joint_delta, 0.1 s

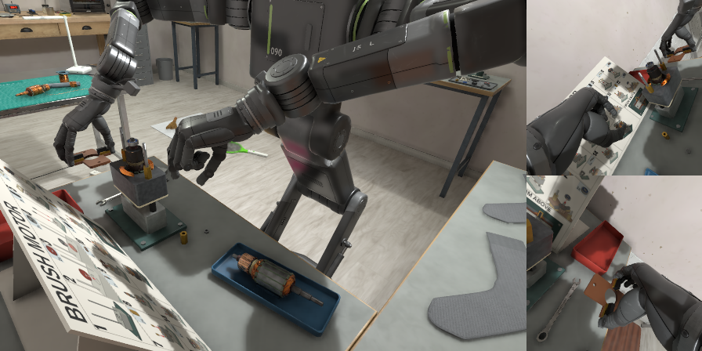R joints 88 62 -112 115 40 -53 75, 464 -272 916, 0 0 -100, 100 -1 0, 82, tips 15 0 125, 21 97 126, 4 97 125, -12 93 121, -28 94 107. L joints 110 51 -127 129 22 -36 85, 437 101 1020, 25 -18 -95, -78 55 -31, 15, tips 15 -26 124, 15 -68 125, 6 -43 74, -10 -40 66, -21 -39 59. Torso joints 358. Base. Camera 694 490 1303, -64 -56 -52, -69 72 6

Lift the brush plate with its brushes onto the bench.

R428474496457419536553485t500515501i499491501m500496500r500500500 L499500500500499500500501t500500500i500500500m500500500l500500500 B500500500
